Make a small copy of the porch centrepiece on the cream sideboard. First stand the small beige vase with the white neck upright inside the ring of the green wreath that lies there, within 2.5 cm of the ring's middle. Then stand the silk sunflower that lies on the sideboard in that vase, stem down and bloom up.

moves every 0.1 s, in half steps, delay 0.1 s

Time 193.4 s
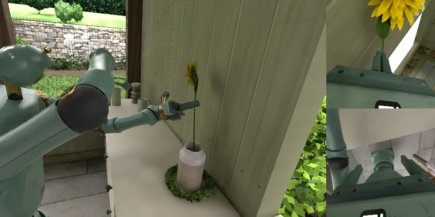C521 R449578406501600500535499406110e464536336 L538564419584456468449457426003e427611457

L503584478502500501500
L504578481
L503560485
L502540489
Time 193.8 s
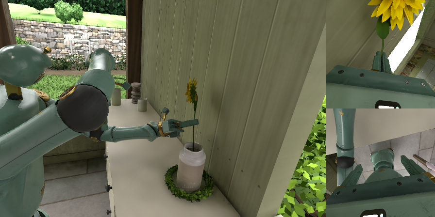C521 R449578406501600500535499406110e464536336 L539579415584456468449457425003e425617453

L499520494
L498506499
hold
hold
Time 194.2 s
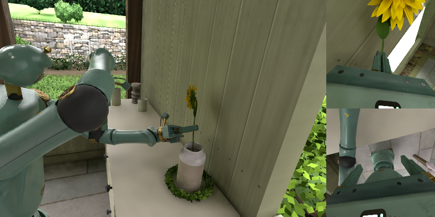C521 R449578406501600500535499406110e464536336 L539580415584456468449457426003e425618453

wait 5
L497500501
L497504501
L498508499
L500510500
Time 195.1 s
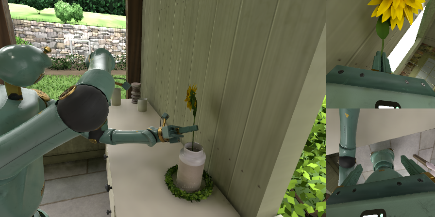C521 R449578406501600500535499406110e464536336 L539582415584456468449457425003e424618453

L498510499
L498510499
L498510499
L498510499
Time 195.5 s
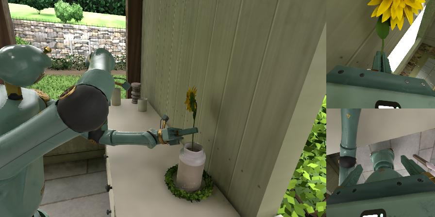C521 R449578406501600500535499406110e464536336 L539584415584456468449457426003e424619452

L500512500
L500498500
hold
hold
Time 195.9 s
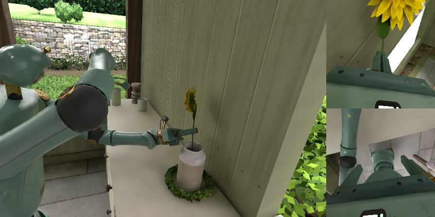C521 R449578406501600500535499406110e464536336 L539584415584456468449457426003e424619452

hold
L498498499
hold
L498498499500500500540
L498498499500500500540
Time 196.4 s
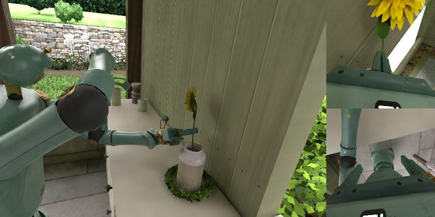C521 R449578406501600500535499406110e464536336 L539584415584456468449457426018e424619452

L498498499500500500526
hold
L491498503
L473498511
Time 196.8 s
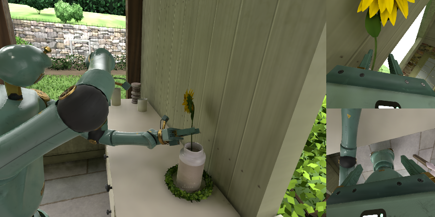C521 R449578406501600500535499406110e464536336 L539584415584456468449457426044e424619453

L450496516
L429490519
L415484504
L410474482
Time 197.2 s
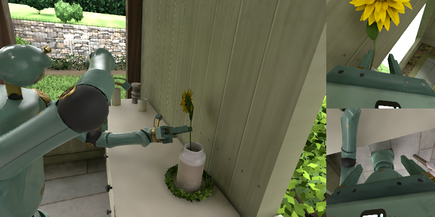C521 R449578406501600500535499406110e464536336 L525582418584457468450456425044e414631457

L415470466501502498500
L422468458
L437472464
L456478472
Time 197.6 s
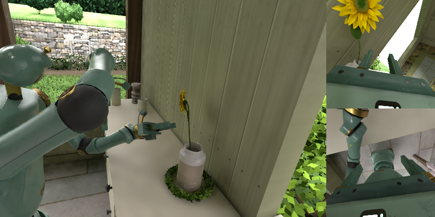C521 R449578406501600500535499406110e464536336 L511577412584457468449457426044e406640451

L474488482
L488494492
hold
L498498499
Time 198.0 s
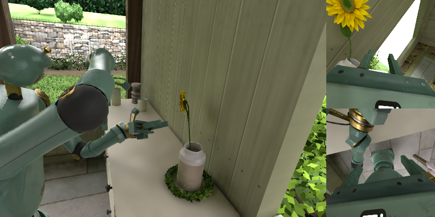C521 R449578406501600500535499406110e464536336 L506575409584457467449457426044e405641448

hold
hold
hold
hold
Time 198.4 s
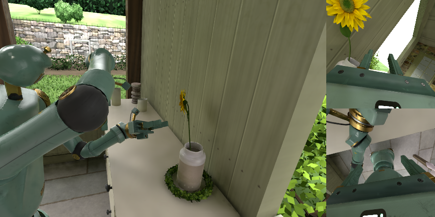C521 R449578406501600500535499406110e464536336 L506575409584456467449457426044e405641448

hold
hold
hold
hold
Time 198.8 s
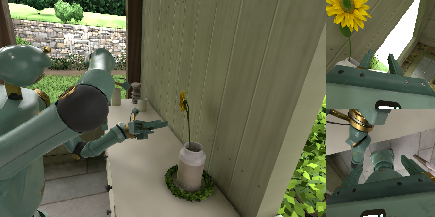C521 R449578406501600500535499406110e464536336 L506575409584456467449457426044e405641448

done
